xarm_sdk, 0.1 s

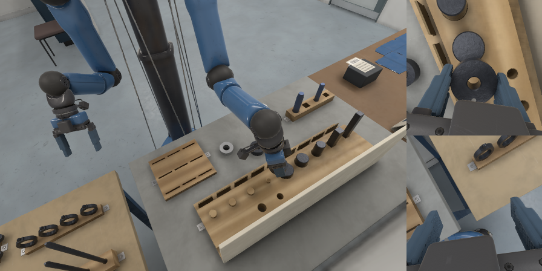R 416 -261 205, 50 0 -87, 0 -100 0, 94. L 567 375 125, 4 29 -96, 99 -17 -1, 57. Base. Camera 886 148 760, -62 0 -79, 15 98 -11
right.set_servo_cartesian([416.2, -260.9, 204.8, 180.0, -29.9, -0.1])
right.set_gripper_position(850)
left.set_servo_cartesian([567.4, 374.9, 125.4, -179.5, -17.2, 80.0])
left.set_gripper_position(513)
base.move(0.0, 0.0, 0.0)

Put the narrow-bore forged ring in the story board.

right.set_servo_cartesian([415.6, -261.1, 204.9, 180.0, -30.0, -0.1])
left.set_servo_cartesian([583.2, 349.2, 102.2, -179.7, -17.1, 80.0])
left.set_gripper_position(422)
base.move(0.1, -0.1, 0.0)
